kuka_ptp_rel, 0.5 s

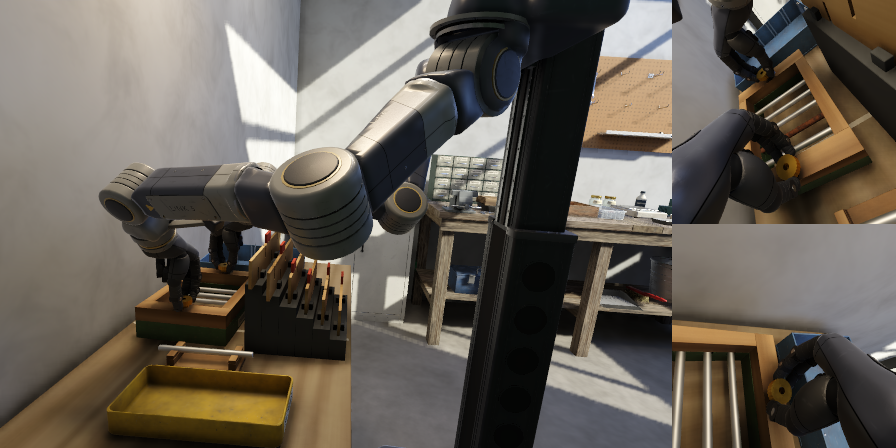R joints -68 43 61 72 -64 -69 49, 536 -25 78, -1 0 -100, 83 -56 -1, 21, tips 16 29 124, 23 66 125, 5 64 125, -10 40 61, -21 39 55. L joints 42 58 -79 61 92 -71 -75, 533 176 78, -1 1 -100, -10 99 1, 22, tips 14 -29 124, 24 -65 125, 6 -65 125, -10 -40 61, -21 -39 55. Torso joints 654. Base. Camera 209 765 369, 9 -97 -21, -99 -10 7

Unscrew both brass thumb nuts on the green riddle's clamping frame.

R: PTP_REL {A1 7.94, A2 -9.81, A3 -2.98, A4 10.91, A5 45.79, A6 2.22, A7 -64.73}
R: GRIP(6.2)
R: SET_middle({middle_x 0.3, middle_y -0.9, middle_z -0.4})
R: SET_ring({ring_x 0.2, ring_y 0.8, ring_z -3.1})
R: SET_little({little_x -0.6, little_y 0.5, little_z -2.0})
L: PTP_REL {A1 12.91, A2 -8.98, A3 -7.99, A4 24.05, A5 -41.24, A6 15.93, A7 68.51}
L: GRIP(7.1)
L: SET_thumb({thumb_x 0.3, thumb_y -1.0, thumb_z -0.5})
L: SET_middle({middle_x 0.0, middle_y 1.1, middle_z -0.1})
L: SET_ring({ring_x 0.2, ring_y -0.3, ring_z -3.1})
L: SET_little({little_x -0.6, little_y -1.2, little_z -2.8})
